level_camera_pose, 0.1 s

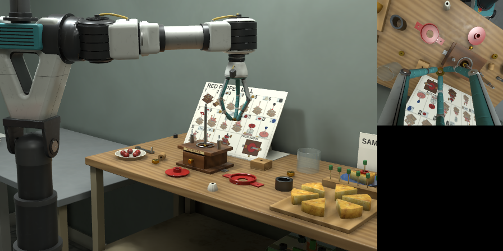R 172 368 1822, 0 100 0, -72 0 69, 18, tips 0 -14 199, 13 9 199, -13 8 199. Base. Camera 566, 0 21 98, 100 -1 0
R543592705500600500428500569018t500500500i500500500m500500500 B500500500

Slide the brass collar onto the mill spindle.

R533582710500600500443500582003t500511496i486491495m514490494
